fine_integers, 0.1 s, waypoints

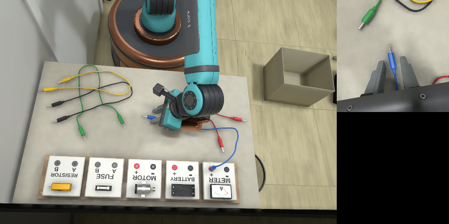R 701 233 23, 9 -48 -88, -98 -18 0, 26. Camera 983 293 789, -38 -3 -92, -37 92 12
70116,23297,2297,21298,-17652,5463,2646

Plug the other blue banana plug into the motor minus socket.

70178,23020,1719,21386,-17552,5485,2646
